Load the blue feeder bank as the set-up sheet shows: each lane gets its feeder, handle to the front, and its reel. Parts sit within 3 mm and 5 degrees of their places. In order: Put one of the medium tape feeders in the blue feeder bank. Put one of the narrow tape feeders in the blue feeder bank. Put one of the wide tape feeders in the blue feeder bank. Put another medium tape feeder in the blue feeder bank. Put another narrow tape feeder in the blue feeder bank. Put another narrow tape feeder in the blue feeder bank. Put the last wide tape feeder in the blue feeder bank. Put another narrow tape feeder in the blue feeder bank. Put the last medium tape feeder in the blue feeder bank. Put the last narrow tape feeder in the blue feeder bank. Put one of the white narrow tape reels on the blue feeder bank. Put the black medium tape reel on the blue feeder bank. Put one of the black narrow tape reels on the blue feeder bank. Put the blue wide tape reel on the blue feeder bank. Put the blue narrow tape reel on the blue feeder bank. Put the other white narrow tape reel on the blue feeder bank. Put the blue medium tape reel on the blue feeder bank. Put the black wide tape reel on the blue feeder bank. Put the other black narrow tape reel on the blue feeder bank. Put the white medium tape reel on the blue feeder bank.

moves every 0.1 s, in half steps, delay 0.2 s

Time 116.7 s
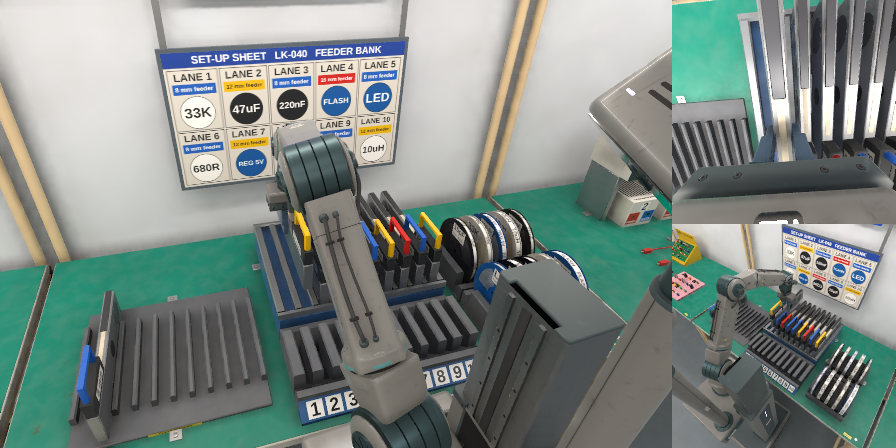C535 R479669477498600505595500530022e495579393

R501540496497500499500
R503522490
R504504488
R505498490496500499500
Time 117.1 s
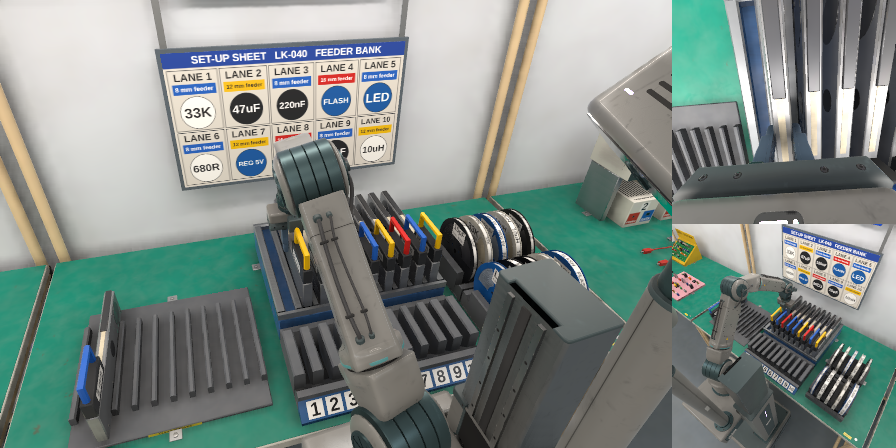C535 R479681476499600504596500530022e493582396

R504502492490500497500
R504506492488500496500
R502504495
R504500492495500498500
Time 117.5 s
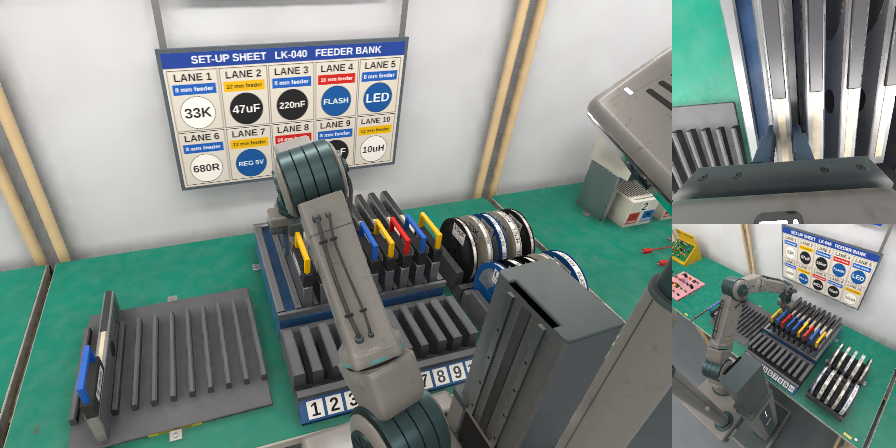C535 R479682476499600503596500529022e493583397

hold
R504496492
hold
R504502492497500499510
R502500495497498499505
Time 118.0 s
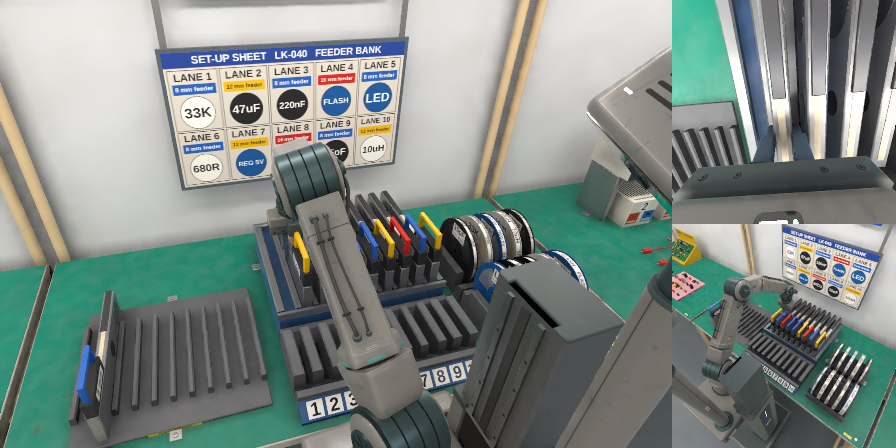C535 R479683477500600500596500529022e492585398

R499498498
R499498503500500500500
hold
R501500497
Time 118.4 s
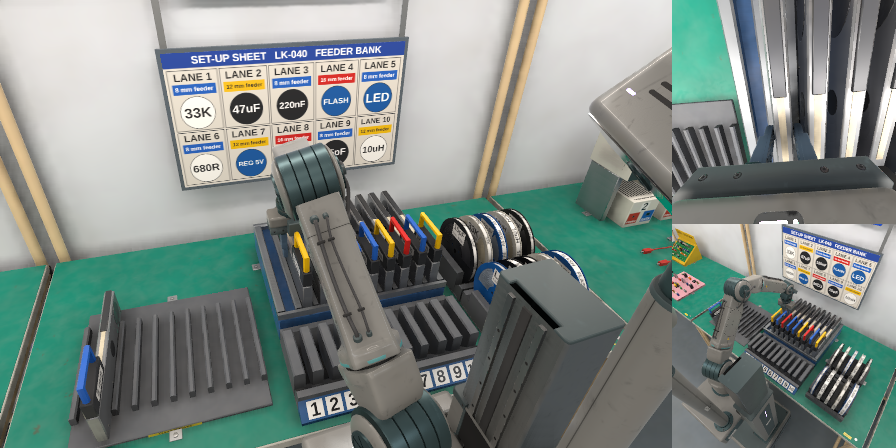C535 R479683476500600500595500530027e492585399

hold
hold
hold
R500464500
R498428501
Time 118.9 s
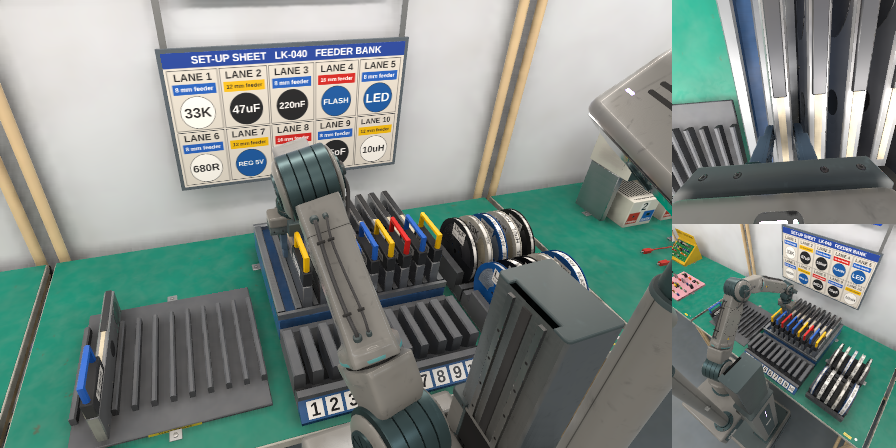C535 R479683476500600500595500530027e492585399

R495404498
R488404490
R463420473
R438444452500500500509
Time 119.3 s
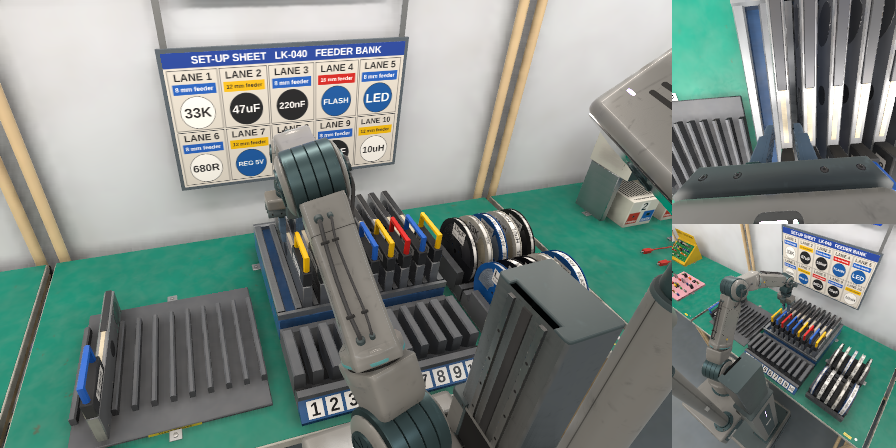C535 R478665475500600500595500530027e495580393

R421470441
R417490437
R417504435
R414510433
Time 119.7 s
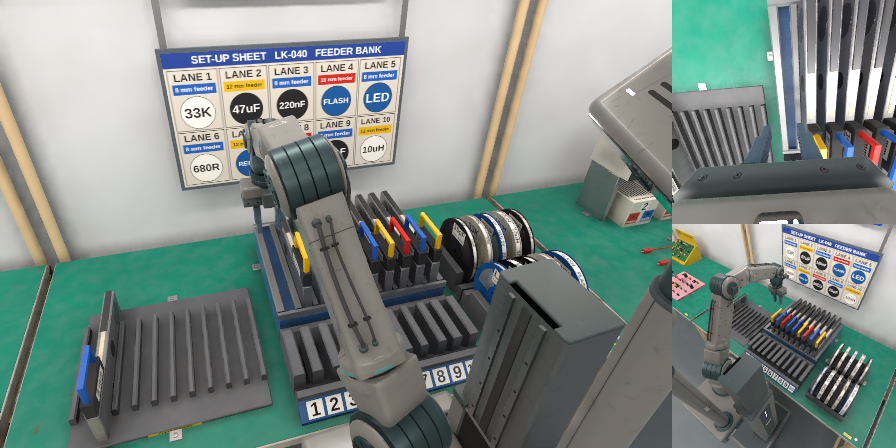C535 R463657464500600500595500530036e491575384

R417514435
R417518437e478500476
R417524437
R417528437
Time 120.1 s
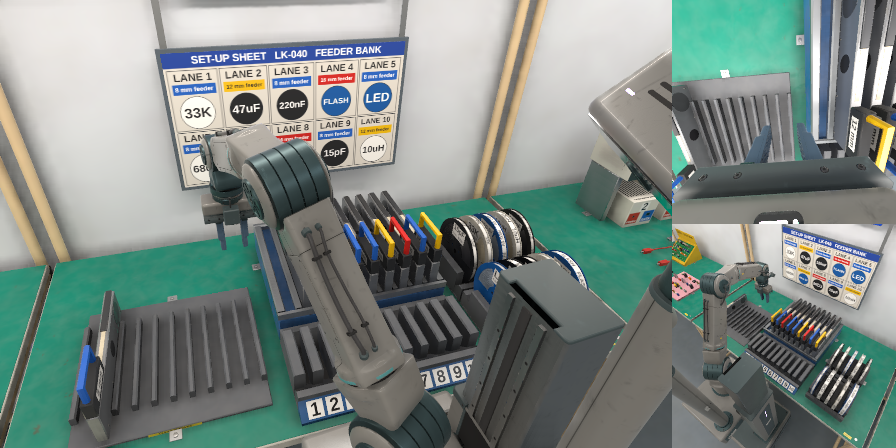C535 R445660450500600500596500530036e486575377

R417530437
R419532436
R420532438
R420532438
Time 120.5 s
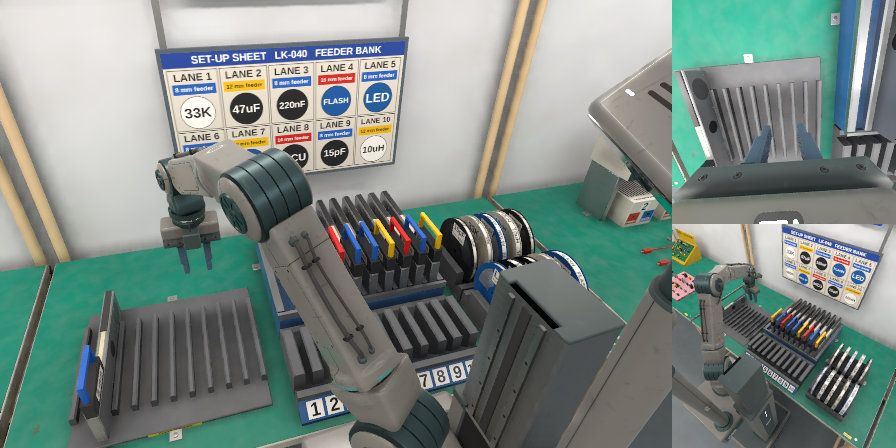C535 R427667437500600500596500530036e478577373

R419532436
R417532437
R418532438
R420532438
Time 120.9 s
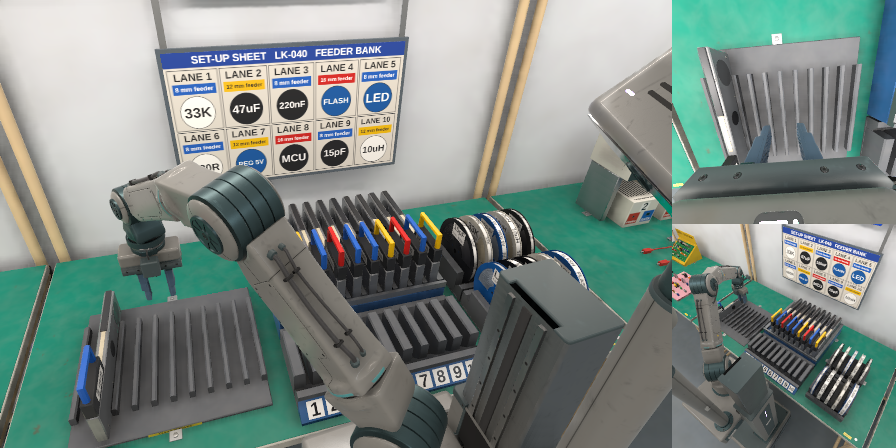C535 R409674424500600500596500530036e469582369

R422530439
R423528441
R435524451
R452520462
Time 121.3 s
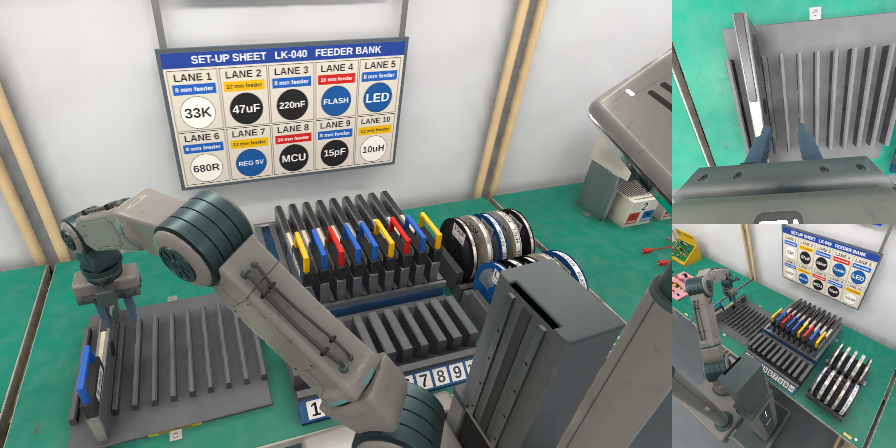C535 R392680411501600500596499530036e459589364

R475510479
hold
hold
hold
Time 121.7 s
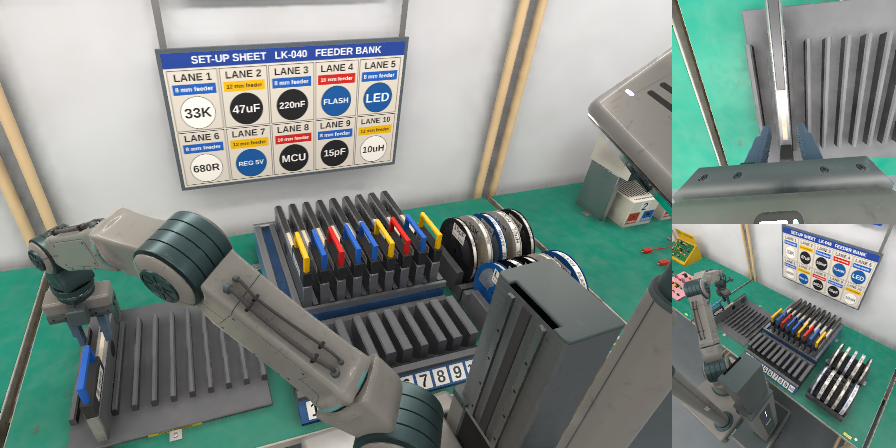C535 R386683406500600500595500530036e455593362

R500500500
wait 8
R500524500500502500500
R500546500
R500556500500502500500
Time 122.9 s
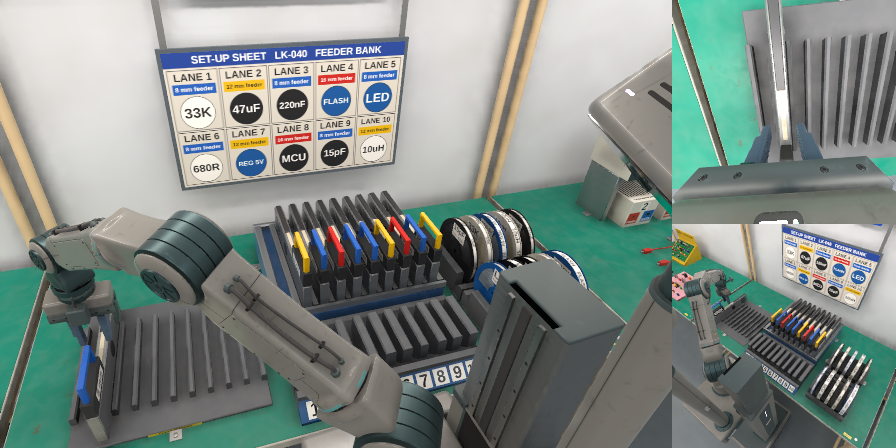C535 R386683406500600500596500530036e455594363

R502552499
R502546499
R500538500
R500522500
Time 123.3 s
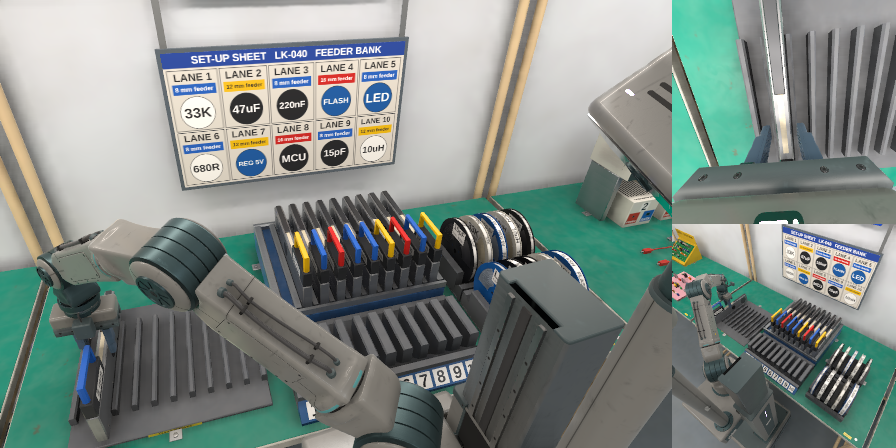C535 R386695406500600500596500528036e452598364

hold
hold
R500498500500500500464
hold
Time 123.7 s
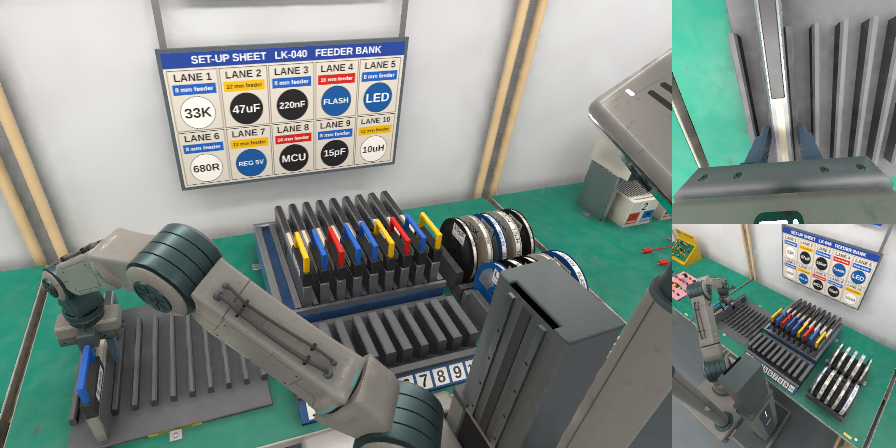C535 R386699406500600500596500528036e451599364

hold
hold
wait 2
R500464500
R501428502
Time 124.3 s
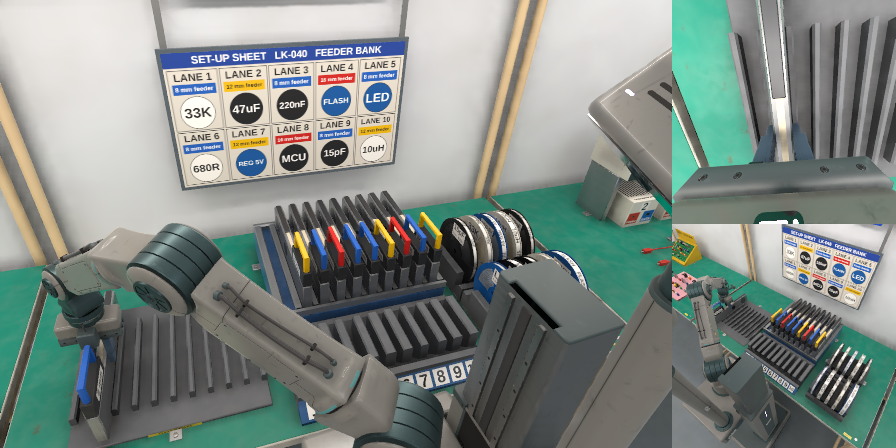C535 R386699406500600500596500529022e451599364

R507394506
R517384513
R534398530
R555418546
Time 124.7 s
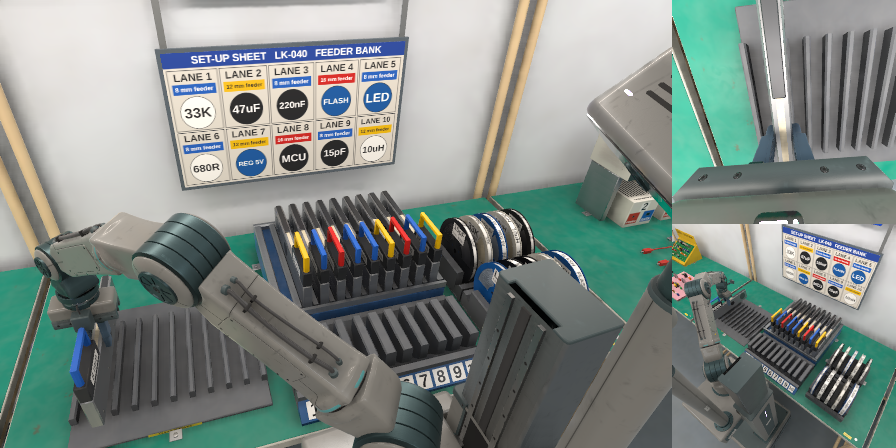C535 R387681407501600500596500528022e457592363

R573442559
R578456563
R582470566
R582478566
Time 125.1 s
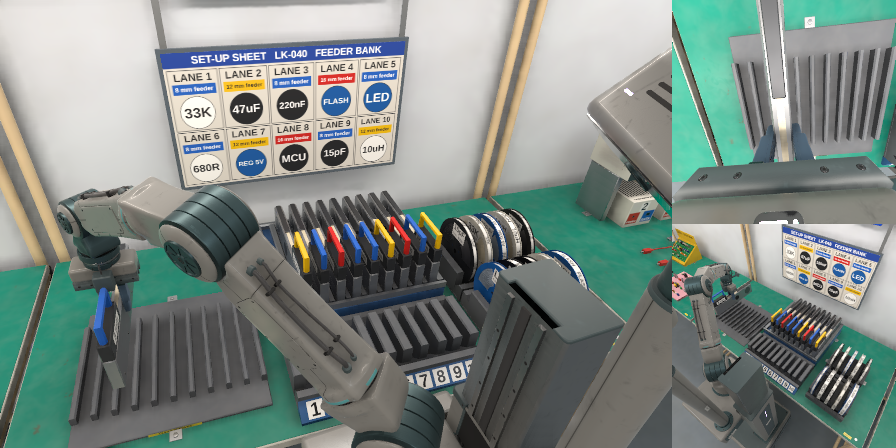C535 R399670416500600500596500529022e464585365

R583482565
R583484565
R584484567
R584484567
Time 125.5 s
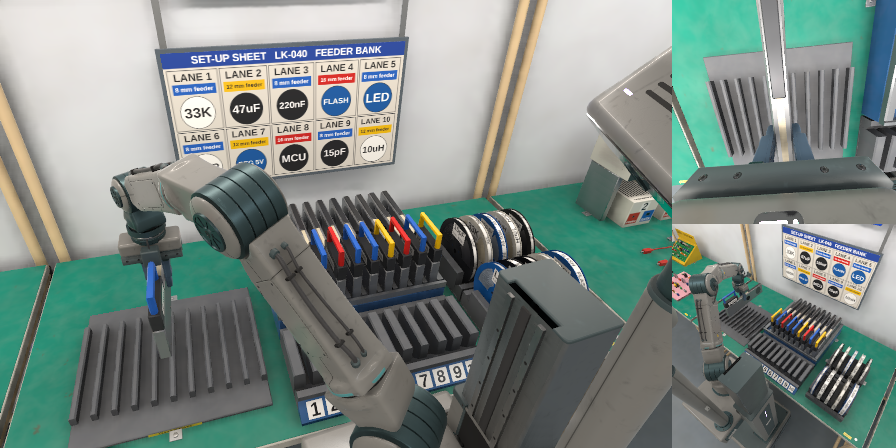C535 R419666432500600500596500529022e475578371

R584484567
R583484565
R583484565502500499500
R584484567504500501500
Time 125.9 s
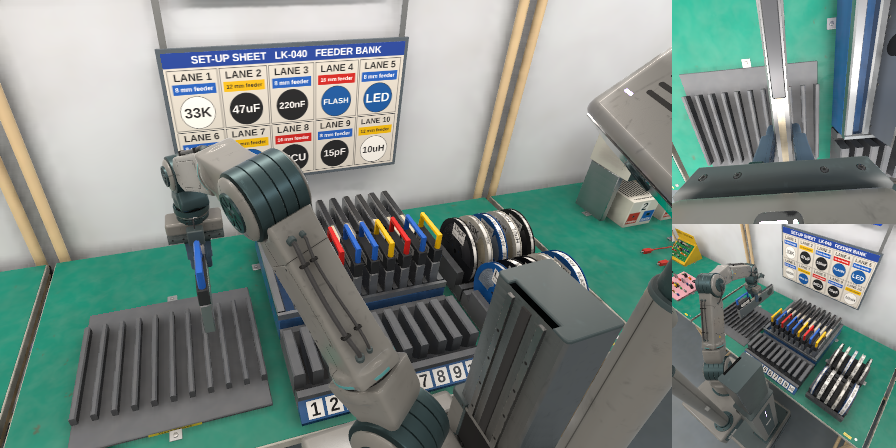C535 R437665447500600500596500529022e482577377

R584484567
R582484568504502501500
R580484567504502501500
R578484561504500501500
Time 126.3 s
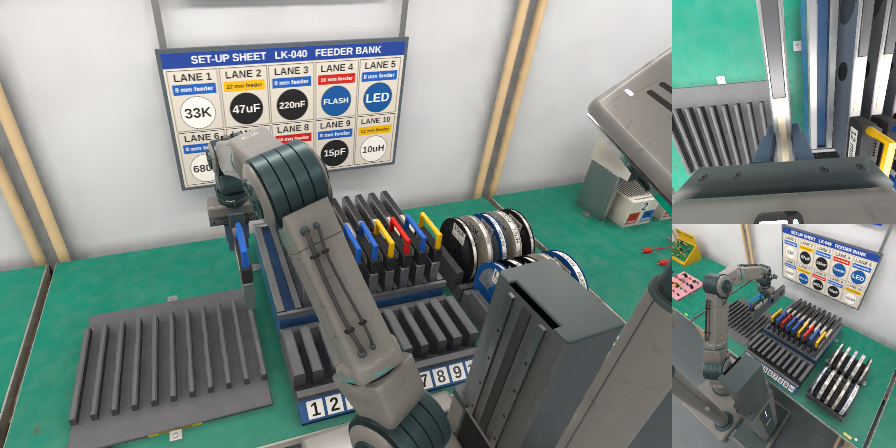C535 R455663461499600502596500529022e488576383

R568484552503500501500
R550488539503500501500
R527490520503502501500
R508492505
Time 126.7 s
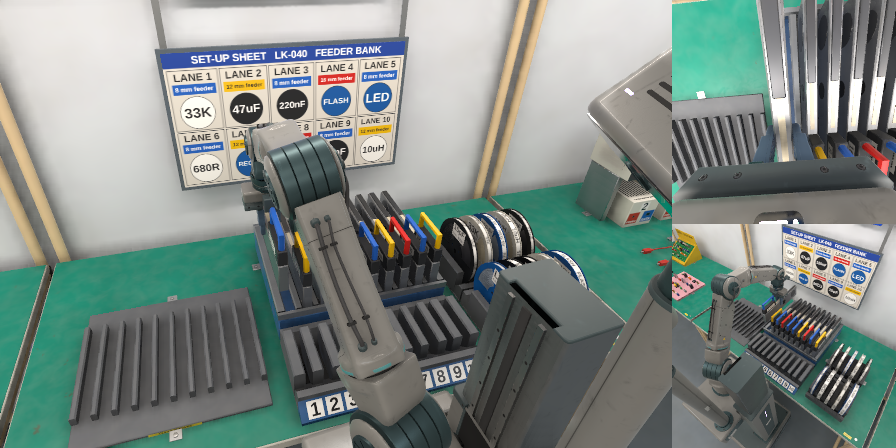C535 R469661473498600505596500529022e493577388

hold
hold
hold
hold
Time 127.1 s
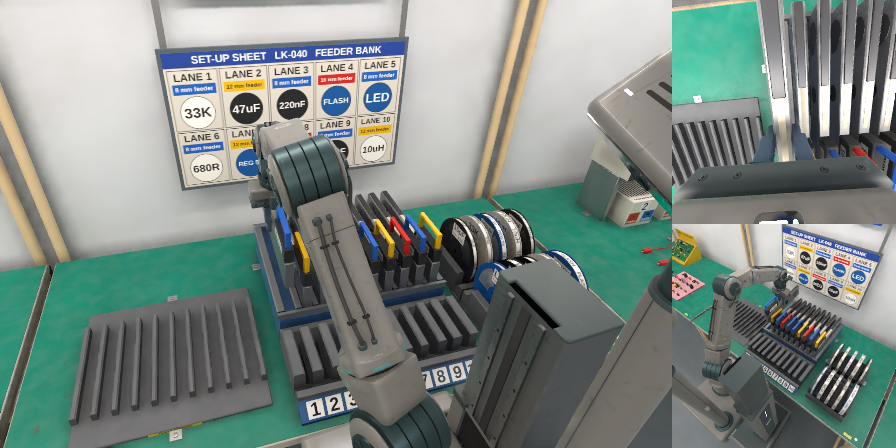C535 R470661474498600506596500528022e493577389

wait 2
R498522501500498500500
R498550501
R500566500
R502558499
R501550497497498499500
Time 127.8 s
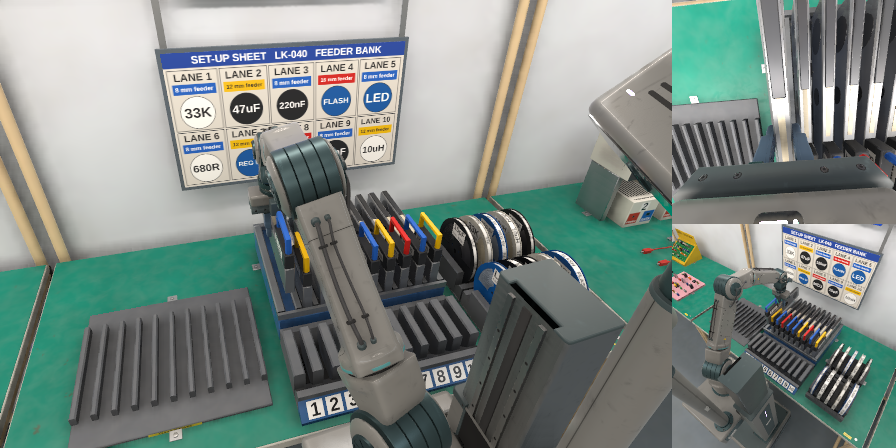C535 R469669474498600506596500529022e491580391

R501540496
R503524490
R506506487
R505496490497500499500
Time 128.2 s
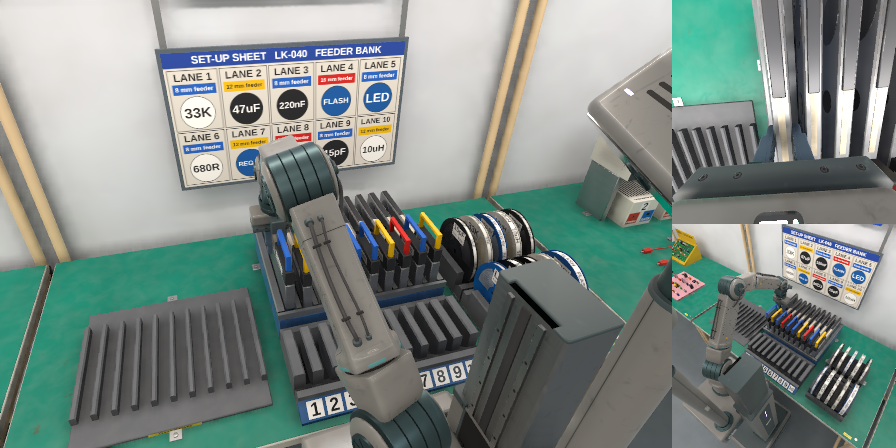C535 R469681474498600504596500530022e489583394

R502500495492500496500
R501506497490498495500
R502504499490498497500
hold
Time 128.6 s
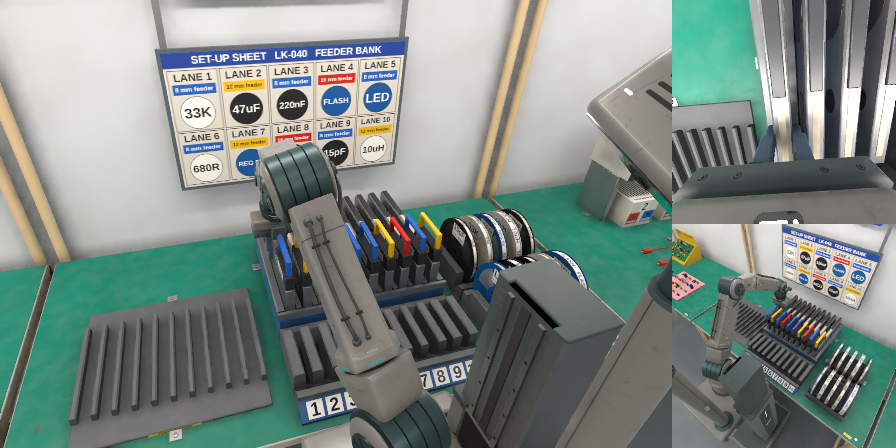C535 R469683473499600503596500529022e489585395

hold
R503502497499500498510
R503500497497500499505
hold
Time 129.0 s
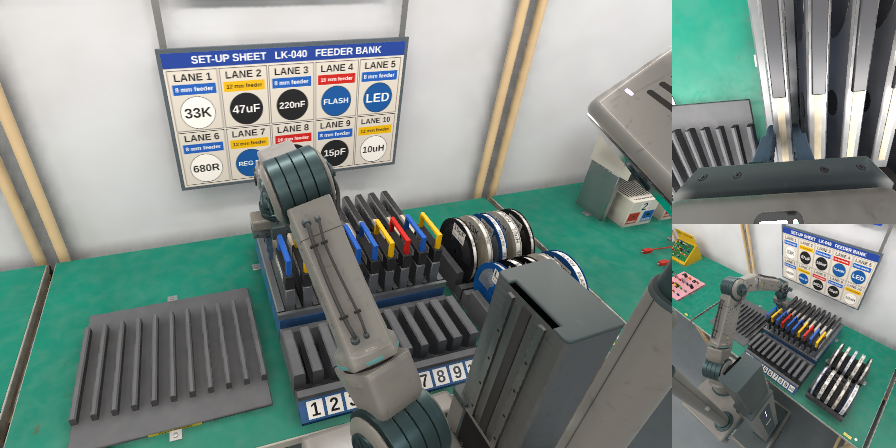C535 R469683473500600501596500529022e489585396

R500500500
hold
hold
hold
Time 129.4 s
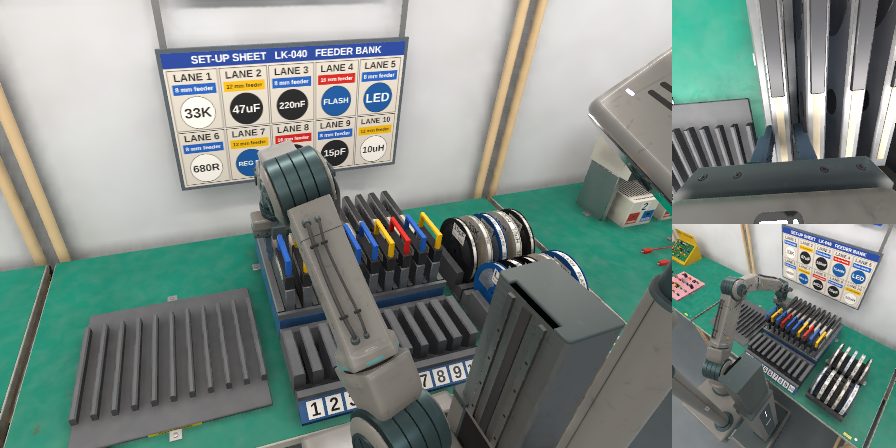C535 R470683473500600499596500529027e489586397

hold
R500464500
R500426500
R501400497
R504394492500498500500
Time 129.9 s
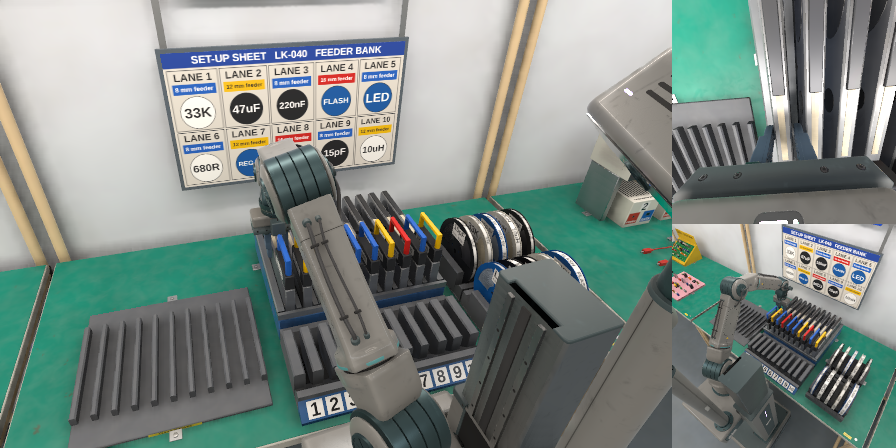C535 R470676473500600500596500530027e490583395

R510394479500496500500
R519400463500494500500
R527412445500494500500
R533424433500494500500
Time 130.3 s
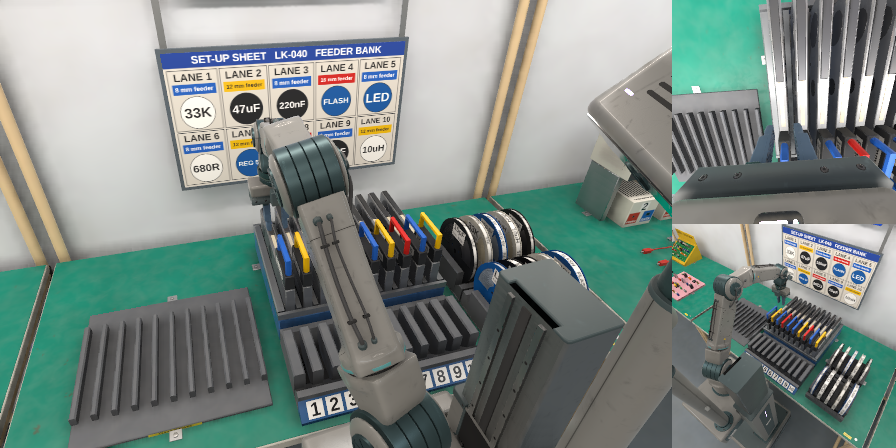C535 R472654469500600500595500532027e495575386

R539438420500494500500
R542448412499494498500
R546458409499494498500
R545464407
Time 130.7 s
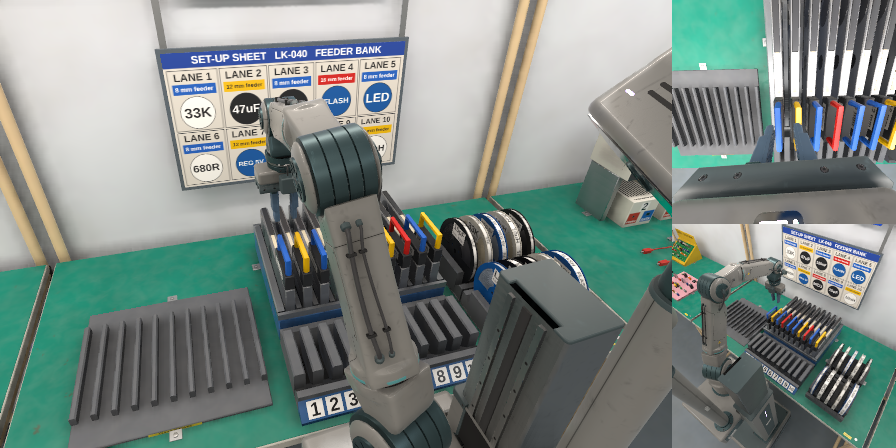C535 R480640452500600501593500536027e505564370

R547466406498496501500
R547466406498494501500
R547468408499492498500
R544470411499494498500
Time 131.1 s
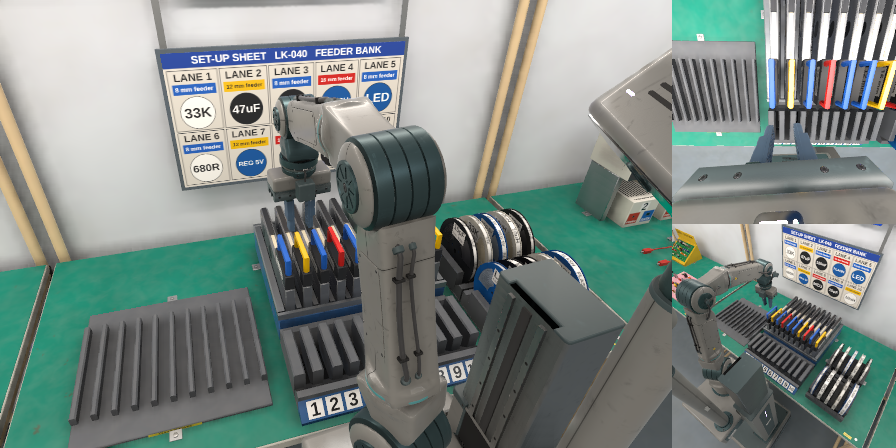C535 R490632433500600500592500540027e521557352

R536474425498494501500
R528480443498494501500e544502450
R514490469
hold
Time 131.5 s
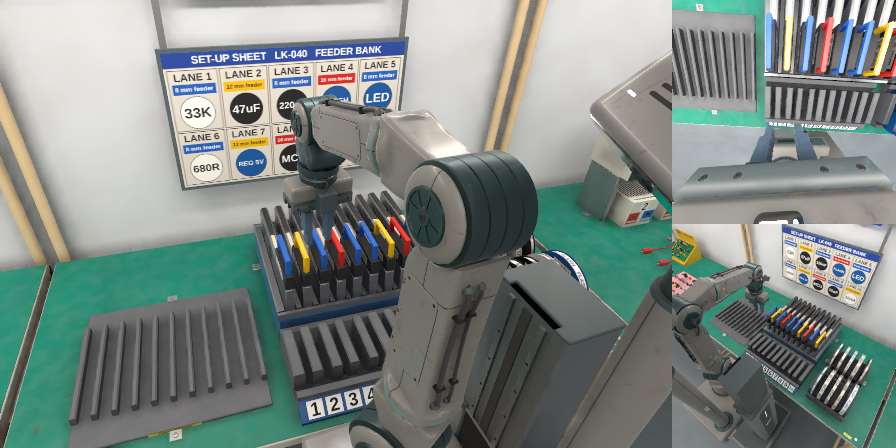C535 R498627416499600500590500544027e535557337

R498500501
hold
hold
B494500498
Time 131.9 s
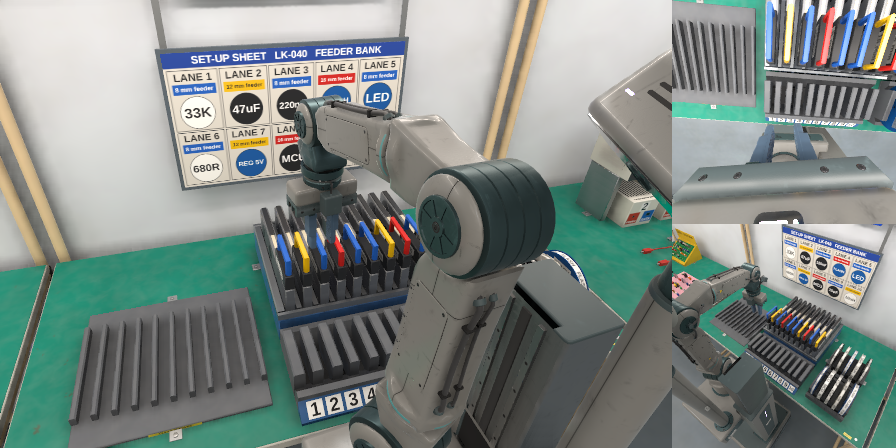C535 R498626415500600500590500544027e535557336

B482500494
B469500489
B458501485
B449501482
